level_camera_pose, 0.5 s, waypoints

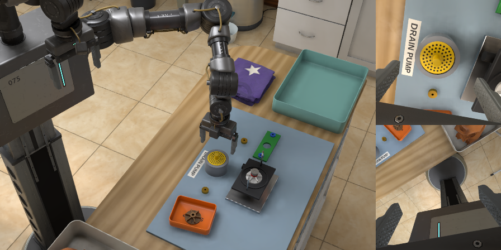R -285 808 968, 0 100 0, -73 0 -69, 110. L 98 1299 1161, 0 100 0, 88 0 -47, 106. Base. Camera 2281, 0 72 70, 100 1 0
R429702492500600500427500431110 L525825540500600500588500453106 B500500500

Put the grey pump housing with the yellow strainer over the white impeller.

L524832540500600500588500452106 B499500500
